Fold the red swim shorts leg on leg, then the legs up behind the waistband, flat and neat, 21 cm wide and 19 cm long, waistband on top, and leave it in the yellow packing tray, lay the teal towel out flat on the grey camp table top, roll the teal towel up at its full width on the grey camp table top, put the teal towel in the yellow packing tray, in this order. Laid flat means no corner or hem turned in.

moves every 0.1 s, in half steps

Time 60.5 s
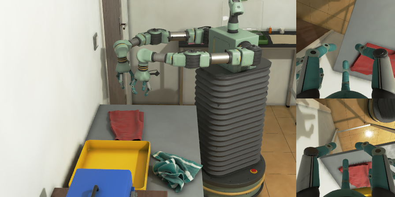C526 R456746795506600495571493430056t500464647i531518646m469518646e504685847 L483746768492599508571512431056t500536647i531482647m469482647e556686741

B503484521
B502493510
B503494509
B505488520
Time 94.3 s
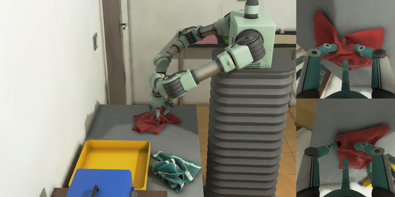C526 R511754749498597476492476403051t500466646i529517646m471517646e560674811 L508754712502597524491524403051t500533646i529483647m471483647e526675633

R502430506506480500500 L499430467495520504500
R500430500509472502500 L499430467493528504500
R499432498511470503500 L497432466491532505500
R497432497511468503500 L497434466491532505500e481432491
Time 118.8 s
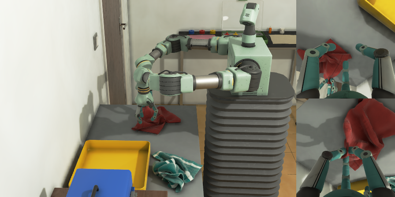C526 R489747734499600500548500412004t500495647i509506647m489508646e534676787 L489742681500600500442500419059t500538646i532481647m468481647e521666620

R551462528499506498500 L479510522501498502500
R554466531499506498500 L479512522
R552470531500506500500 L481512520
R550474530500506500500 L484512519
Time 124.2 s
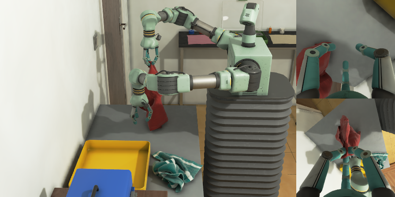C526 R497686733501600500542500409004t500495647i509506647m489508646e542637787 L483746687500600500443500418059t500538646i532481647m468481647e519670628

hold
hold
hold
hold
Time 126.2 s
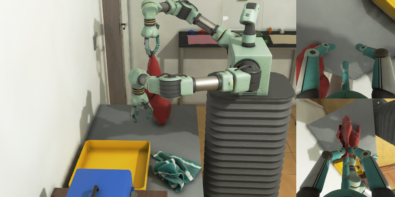C526 R498672735500600500557500418004t500495647i509506647m489508646e546628785 L484741683501599511443510419059t500538646i532481647m468481647e521669618

R509416510500466500500 L506470478522500498500
R509426510500466500500 L507470479522500498500
R509434510500466500500 L507472481522500498500
R509446510500468500500 L507474486522502498500
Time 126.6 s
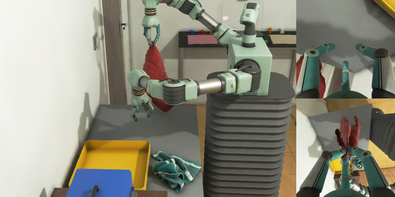C526 R499657737500600500575500433004t500495647i509507647m488507646e551619782 L484736680502597526443523421059t500538646i532481647m468481647e525671609

R509456510500468500500 L506476490522500498500
R508466508501466502500 L508476492520500499500
R508474508500466500500 L508478492518500499500
R508478508500466500500 L509478494516500498500
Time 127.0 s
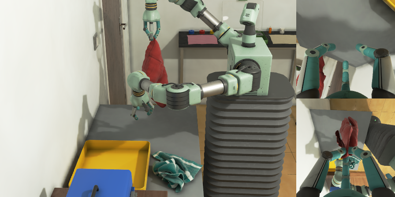C526 R500652738500600500585500448004t500495647i509507647m488507646e553615780 L485732678503593536443532424059t500538646i532481647m468481647e528673602

R508480508500468500500 L507480494514500498500
R506482509500468500500 L507478496514500498500
R506482509500466500500t500528479 L507480496515500500500
R506482509500466500500 L509480495516500500500
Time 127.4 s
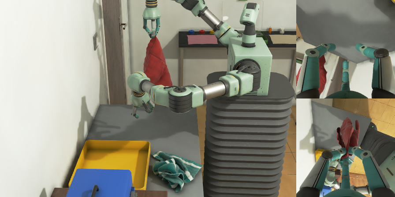C526 R501649739500600500595500468004t500495646i508507647m488507646e555613779 L486729678504589546443540428059t500538646i532481647m468481647e530674598

R508482508500466500500 L509482495516500498500
R508484508500468500500 L507482496516500498500
R508486506500466500500 L507482496516500498500
R508486506498466501500 L507484496515500500500
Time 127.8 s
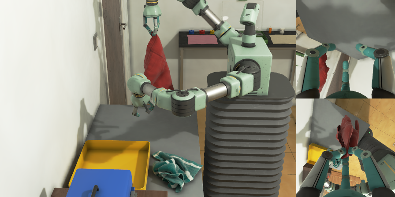C526 R502647740500600500599500488004t500495646i508507647m488507646e556611779 L487726677505584554444547432059t500538646i532481647m468481647e533676594

R506488507500466500500 L507484496515500500500
R506488509500468500500 L507484496515500500500
R506488507500468500500 L508484498516500498500
R508488506500466500500 L510484497516500498500
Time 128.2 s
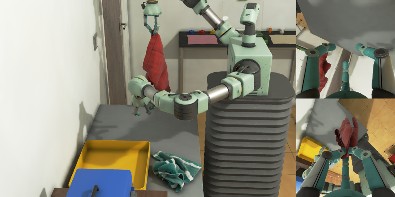C526 R502645741501600500600500508003t500495646i508507647m488507646e558610779 L488724676506579562444554437059t500538646i532481647m468481647e535678591

R508490506500466500500 L508484498516500498500
R505492505500466500500 L508484498515500500500
R505494505500468500500 L508486498515500500500
R505494505500468500500 L506486498515500500500
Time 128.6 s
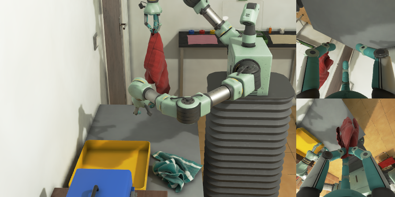C526 R503644742501600500597499526003t500495646i508507647m488506646e558609779 L489721676506573568444559441059t500538646i532481647m468481647e537681588

R505494505500466500500 L506486500516500498500
R505494503500466500500 L506486500516500498500
R505496503498466501500 L506486500516500498500
R504496501500468500500 L506486500514500498500
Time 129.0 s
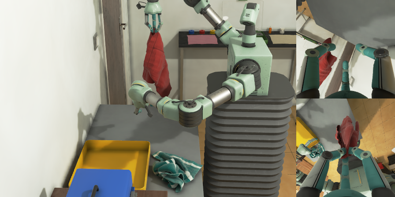C526 R503643742501600500588499547003t500495646i508507647m488506646e559608778 L489719676507566575445565448059t500538646i532481647m468481647e539683586

R503498503500468500500 L506486500514500498500
R503498503500466500500 L506486500513500501500
R505498503500466500500 L506486500513500501500
R504498501500466500500 L506486500512500499500
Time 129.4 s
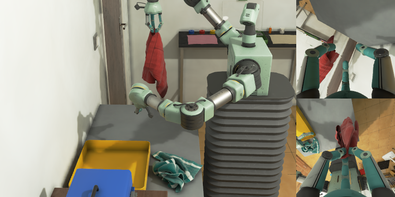C526 R503643742501600500577499564003t500495646i508508647m487506646e559608778 L490717676507559580445569453059t500538646i532481647m468481647e541685584

R504498501500466500500 L507486502514500498500
R504498501498466501500 L507488502514500498500
R504498501498468501500 L505488503512500499500
R505496503500468500500 L505486503512500499500
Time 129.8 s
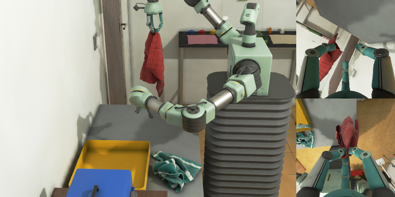C526 R503644742501600500564500577003t500495646i507508647m487506646e559608778 L491715676508553584446573458059t500538646i532481647m468481647e542688583

R503498503501468502500 L505486503512500499500
R503498503501466502500 L507488502513500501500
R502498501500466500500 L507488502513500501500
R502498501500466500500 L505488505512500499500
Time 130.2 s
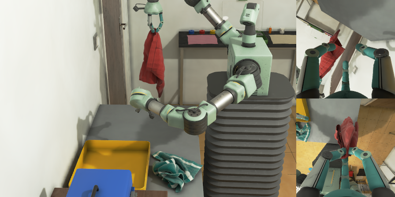C526 R503643742501600500545500589003t500495646i507508647m487506646e560607778 L491713676508546588446577465059t500538646i532481647m468481647e544690582

R504496501500466500500 L505488505514500498500
R505498503500466500500 L505488505514500498500
R505498503500468500500 L505490505512500499500
R503498503500468500500 L505488505512500499500
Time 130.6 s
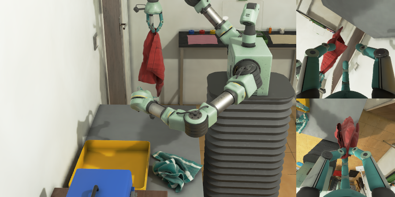C526 R503643742501600500526500597003t500495646i507508647m487505646e560607778 L492711677508539592447580471059t500538646i532481647m468481647e545692582

R503498503500468500500 L505490505512500499500
R502498501500466500500 L505490505513500501500
R504498501500466500500 L504490505513500501500
R504498501500468500500 L504490505512500499500
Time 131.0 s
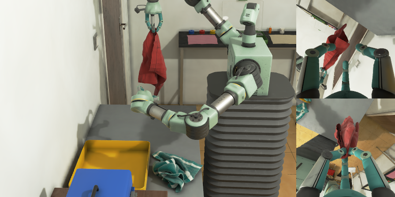C526 R503643742501600501506499600003t500495646i507508647m487505646e560607777 L492710677508532594448582477059t500538646i532481647m468481647e546695582

R505498503498472501500 L504490505512500499500
R503498503498478501500 L505492505
R503498503500484500500 L505494505506500500500
R505498503500490500500
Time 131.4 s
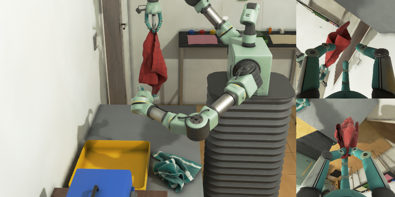C526 R503644742501600500493500600003t500495646i507508647m487505646e560607778 L492709678509527596448583481059t500538646i532481647m468481647e546697582

hold
R504496501
hold
hold
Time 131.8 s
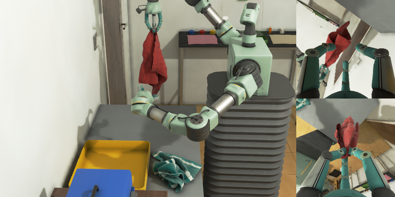C526 R503643742501600500492500600003t500495646i507508647m487505646e560607778 L492709678509526596448583482059t500538646i532481647m468481647e546697582

hold
hold
hold
hold
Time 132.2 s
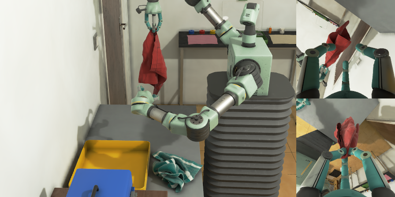C526 R503643742501600500492500600003t500495646i507508647m487505646e560607778 L492709678509526596448583482059t500538646i532481647m468481647e546697582

R505500505 L503496503
hold
hold
L503496503
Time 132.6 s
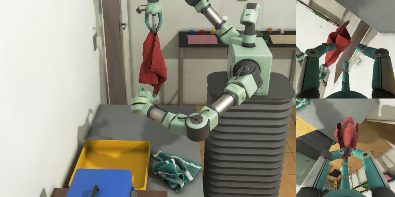C526 R503644743501600500492500600003t500495646i507508647m487505646e560607778 L492709678509526596448583482059t500538646i532481647m468481647e546697582

hold
hold
hold
hold
